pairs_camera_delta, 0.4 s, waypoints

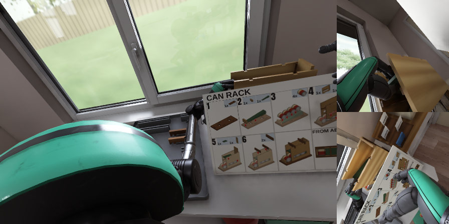R 374 -109 322, -57 23 79, 80 37 48, 96, tips 15 -12 123, 21 106 124, 4 106 125, -13 107 122, -28 104 102. L 308 -99 627, 99 -12 8, 6 84 54, 4, tips 16 -35 123, 24 -53 126, 7 -54 125, -11 -43 56, -22 -42 51. Base. Head 63 27. Camera 522, -25 -80 -54

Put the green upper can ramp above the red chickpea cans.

R: position x=+1 y=+0 z=+0 thumb thumb_x=+0 thumb_y=+0 thumb_z=+0 | L: position x=+2 y=+9 z=+5 grip=-4 thumb thumb_x=+3 thumb_y=-18 thumb_z=-6 index index_x=-3 index_y=+11 index_z=-4 middle middle_x=-1 middle_y=+8 middle_z=-5 ring ring_x=+0 ring_y=+0 ring_z=+0 little little_x=+1 little_y=+1 little_z=+1 | base forward=+0 left=+0 turn_left=+0.0 | head pan=-0.4 tilt=+0.0
